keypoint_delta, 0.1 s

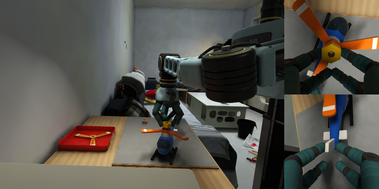R 150 261 771, 6 79 -62, -91 30 29, 13, tips 19 -15 131, 19 15 131, -19 15 131, -19 -15 131. L 95 217 636, 0 100 0, -100 0 -7, 26, tips 19 20 130, 19 -22 131, -19 -6 126, -19 6 126. Base. Camera 1114, 1 18 98, 100 -3 0

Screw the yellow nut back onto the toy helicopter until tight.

R500500500496501501504498498t500500500i500500501m500500500r500500500 L512500497521501520481501479t500486495i500521492m500504498r500496499 B500500500
